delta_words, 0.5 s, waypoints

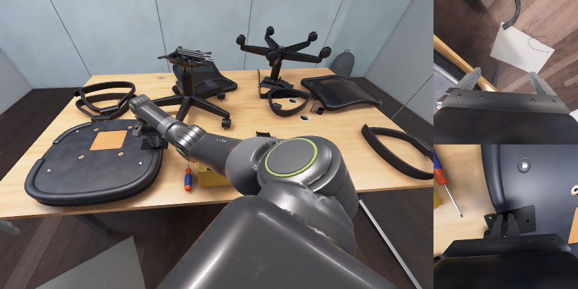R -282 588 562, 0 100 0, -100 0 3, 11. L -597 521 117, 0 100 0, -65 0 -76, 110. Camera 683, 0 73 69, 100 0 0

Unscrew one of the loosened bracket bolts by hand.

R right 0 ccw 68 close 11 L right 0 tipaway 0
